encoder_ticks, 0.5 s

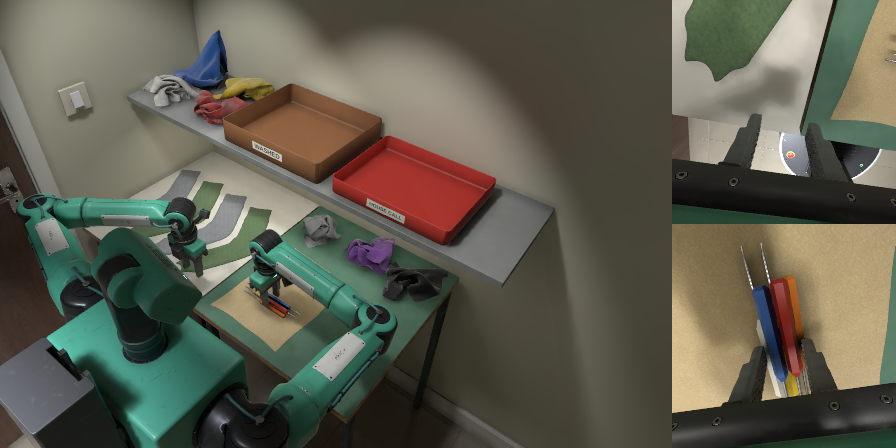R joints 78 2 -85 90 -102 95 -2, 499 129 810, 0 0 -100, -100 0 0, 36. L joints 82 78 -80 134 -90 93 -123, 401 343 872, 1 0 -100, 1 -100 0, 46. Torso joints 513. Base. Camera -193 -590 1960, 61 44 -66, 60 -80 3
2938,2065,1082,3077,889,3126,2025,36,2985,2933,1138,3573,1026,3101,645,46,513,0,0,2048

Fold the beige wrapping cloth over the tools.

2960,2067,1110,3092,909,3158,2002,36,2984,2924,1137,3578,1022,3101,658,46,513,0,0,2048
